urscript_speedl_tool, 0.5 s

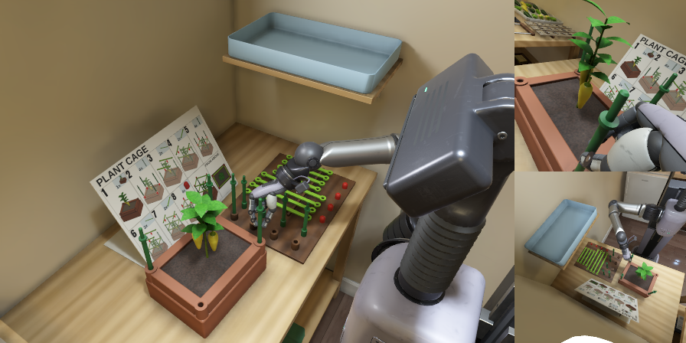R 17 709 641, -9 89 -45, -98 1 22, 1, tips 13 29 104, 14 48 105, 6 38 53, -9 33 51. Base. Camera 1657, 1 65 76, 100 -1 0

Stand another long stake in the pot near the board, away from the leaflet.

speedl(in_tool([0.000, 0.001, -0.001, 0.00, 0.00, 0.00]), a=5)
rq_move(254)
set_thumb([-0.001, -0.016, 0.005])
set_index([-0.002, 0.015, 0.005])
set_middle([0.000, 0.000, 0.000])
set_ring([0.000, -0.002, 0.003])
set_base([0.000, 0.000, 0.000])
